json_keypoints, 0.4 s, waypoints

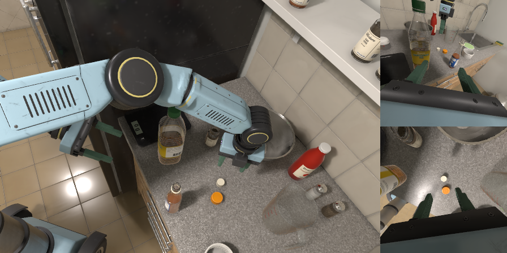R 358 -701 156, -1 1 -100, 6 -100 -1, 56. L 283 -364 184, 12 -93 -34, -99 -13 0, 74. Camera -10 -595 817, 57 6 -82, 28 -95 12
{"right": {"points": [358.4, -702.5, 276.1, 355.6, -663.4, 156.5, 359.9, -739.5, 155.8]}, "left": {"points": [268.9, -252.4, 224.8, 236.6, -370.4, 184.3, 329.8, -358.5, 184.2]}}

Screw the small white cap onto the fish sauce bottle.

{"right": {"points": [358.0, -702.3, 268.1, 355.5, -663.4, 148.4, 360.0, -739.5, 147.8]}, "left": {"points": [269.6, -252.3, 224.7, 237.0, -369.9, 183.3, 330.3, -358.3, 183.6]}}
